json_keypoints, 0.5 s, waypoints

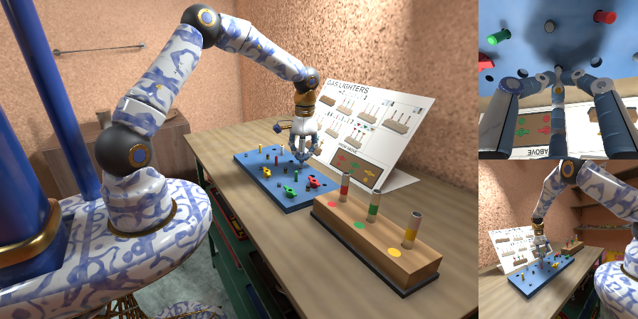R 574 78 65, 0 1 -100, 64 77 0, 7, tips 0 -12 146, 10 6 146, -10 6 145. Base. Camera 102 -544 456, 33 83 -45, 92 -40 -6
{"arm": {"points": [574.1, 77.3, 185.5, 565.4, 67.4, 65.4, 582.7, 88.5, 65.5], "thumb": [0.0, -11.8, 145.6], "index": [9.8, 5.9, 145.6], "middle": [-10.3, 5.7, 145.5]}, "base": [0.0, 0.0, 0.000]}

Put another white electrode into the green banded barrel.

{"arm": {"points": [573.6, 77.3, 208.3, 567.1, 70.3, 88.3, 579.9, 85.7, 88.4], "thumb": [0.0, -5.0, 142.1], "index": [0.1, 0.0, 140.2], "middle": [-1.0, 0.8, 140.7]}, "base": [-0.2, 0.1, 0.000]}
